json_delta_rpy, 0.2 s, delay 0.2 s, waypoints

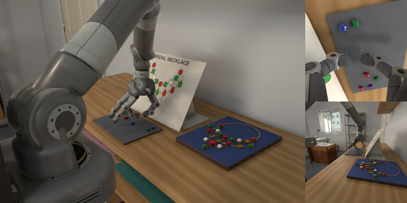R 543 331 846, -7 2 -100, -96 29 7, 16, tips 0 -21 158, 30 125 157, 0 18 160, -30 124 157. Camera -102 -517 1324, 60 71 -36, 76 -65 -3

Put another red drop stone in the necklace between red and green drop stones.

{"arm": {"position": {"x": 5.5, "y": 114.0, "z": 0.0}, "rotation": {"roll": 0.3, "pitch": -0.3, "yaw": 16.1}, "grip": 0.11, "thumb": {"thumb_x": 0.0, "thumb_y": 0.3, "thumb_z": -0.2}, "index": {"index_x": 0.0, "index_y": -0.2, "index_z": 0.2}, "middle": {"middle_x": 0.0, "middle_y": 0.1, "middle_z": -0.1}, "ring": {"ring_x": 0.0, "ring_y": 0.1, "ring_z": -0.1}}}
